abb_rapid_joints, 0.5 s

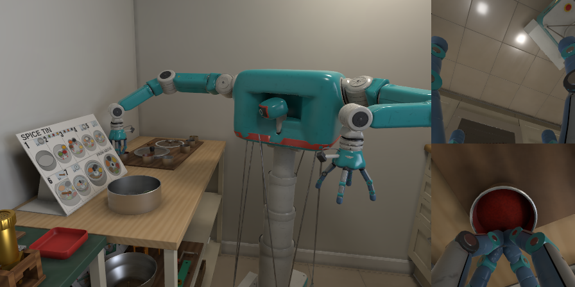R joints 21 93 -56 63 112 -60 -68, 288 -741 50, -1 0 -100, 78 63 -1, 1, tips 0 -7 123, 6 0 123, 0 8 122, -8 0 123. L joints 56 74 -58 123 -96 86 -30, 375 309 148, 0 0 -100, 0 -100 0, 126, tips 0 73 123, 73 0 123, 0 -73 123, -73 0 123. Torso joints 525. Base. Camera 1255 415 492, -82 -51 -26, -53 85 2
T_ROB_R: MoveAbsJ [20.7,93.0,-55.8,62.8,111.9,-60.5,-68.2], vmax, fine, tool0;
T_ROB_R: g_MoveTo 1.2;
T_ROB_R: Set_thumb [0.0,-6.5,122.6];
T_ROB_R: Set_index [6.5,0.0,122.8];
T_ROB_R: Set_middle [0.0,8.1,122.4];
T_ROB_R: Set_ring [-7.9,0.0,123.1];
T_ROB_L: MoveAbsJ [56.3,73.9,-58.5,122.6,-95.6,86.3,-29.8], vmax, fine, tool0;
T_ROB_L: g_MoveTo 126.1;
T_ROB_L: Set_thumb [0.0,72.7,123.1];
T_ROB_L: Set_index [72.8,0.0,123.1];
T_ROB_L: Set_middle [0.0,-72.8,123.1];
T_ROB_L: Set_ring [-72.8,0.0,123.1];
Set_torso [524.7];
Set_base [0.0,0.0,0.0];

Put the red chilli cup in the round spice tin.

T_ROB_R: MoveAbsJ [21.1,99.0,-53.8,67.1,113.6,-64.1,-67.2], vmax, fine, tool0;
T_ROB_R: g_MoveTo 0.0;
T_ROB_R: Set_thumb [0.0,8.5,113.5];
T_ROB_R: Set_index [-14.6,0.0,107.7];
T_ROB_R: Set_middle [0.0,-13.0,108.6];
T_ROB_R: Set_ring [16.2,0.0,106.8];
T_ROB_L: MoveAbsJ [56.2,73.9,-58.5,122.7,-95.6,86.3,-29.8], vmax, fine, tool0;
